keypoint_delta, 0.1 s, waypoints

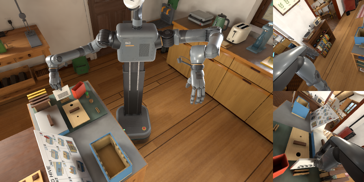R -561 918 872, 2 100 -4, 11 -4 -99, 0, tips 15 35 124, 24 50 125, 6 44 67, -13 40 59. L 320 644 599, 0 100 0, -9 0 100, 96, tips 17 13 122, 29 -106 123, 6 -107 125, -18 -107 121. Base. Camera 1088, 3 73 69, 100 -3 0

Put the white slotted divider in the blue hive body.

R540480450499500504501500496t503513496i499494497m500500497r500501498 L500500500 B500500500
